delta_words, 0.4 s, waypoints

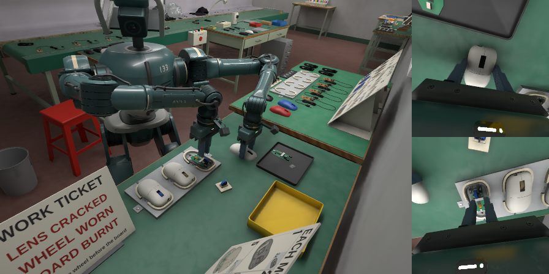R 29 523 659, -2 100 0, -63 -1 -78, 18. L 202 586 752, 0 100 0, -62 0 -79, 58. Base. Camera 601, 4 57 82, 100 -7 0

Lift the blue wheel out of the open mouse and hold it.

R right 7 down 14 away 2 tipaway 0 L right 0 close 16 B500500500
